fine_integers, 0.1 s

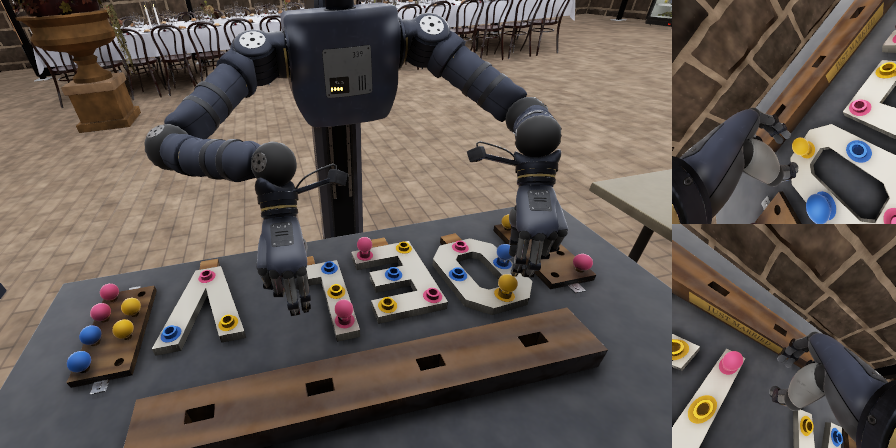R 633 -212 105, 0 0 -100, 100 -7 0, 39, tips 15 20 124, 23 74 125, 6 73 125, -10 41 63, -22 40 56. L 641 189 98, 0 0 -100, -93 36 -1, 39, tips 15 -20 124, 24 -74 126, 6 -74 125, -10 -41 62, -22 -40 57. Base. Camera 1083 -210 553, -81 13 -57, 19 98 -6
63261,-21214,10463,22999,21360,-48,3875,1490,1982,12417,2347,7379,12547,638,7334,12479,-975,4089,6316,-2172,3964,5590,64132,18863,9808,-17810,25857,-84,3923,1474,-1964,12435,2379,-7412,12560,636,-7362,12528,-1025,-4128,6240,-2179,-3950,5669,0,0,0

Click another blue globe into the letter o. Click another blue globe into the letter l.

63237,-26377,10445,23551,20752,-51,3932,1506,1941,12418,2343,7387,12545,666,7354,12480,-973,4085,6448,-2104,3882,5818,62653,20987,10390,-17707,25944,-98,3953,1478,-1925,12438,2375,-7420,12558,631,-7341,12523,-1026,-4095,6408,-2148,-3958,5832,-4,0,4
